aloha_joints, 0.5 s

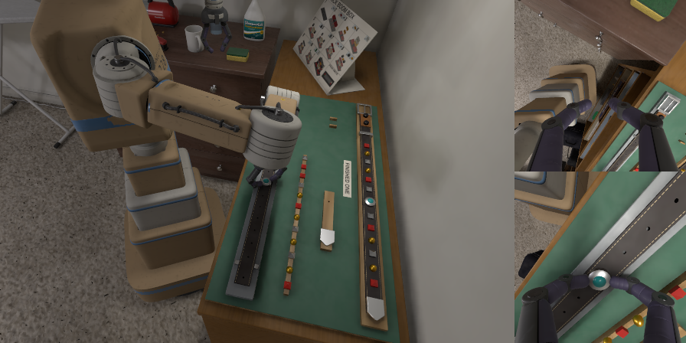R joints 87 42 -107 111 -73 -10 148, 337 -285 30, 0 0 -100, 99 17 0, 26, tips 0 -22 130, 0 20 130. L joints 128 35 -114 130 -69 22 3, 308 236 213, 0 0 -100, 100 1 0, 25, tips 0 21 146, 0 -20 147. Torso joints 513. Base. Camera 102 -813 757, 23 61 -76, 95 -31 4
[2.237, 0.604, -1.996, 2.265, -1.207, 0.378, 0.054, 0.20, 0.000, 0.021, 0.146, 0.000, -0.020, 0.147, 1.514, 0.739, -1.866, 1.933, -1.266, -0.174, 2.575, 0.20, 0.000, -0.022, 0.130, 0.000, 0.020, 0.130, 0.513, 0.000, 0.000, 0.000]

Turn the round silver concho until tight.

[2.236, 0.604, -1.996, 2.264, -1.207, 0.377, 0.053, 0.20, 0.000, 0.021, 0.146, 0.000, -0.020, 0.147, 1.505, 0.746, -1.857, 1.936, -1.268, -0.185, 2.861, 0.08, 0.000, -0.016, 0.127, 0.000, 0.008, 0.125, 0.513, 0.000, 0.000, 0.000]
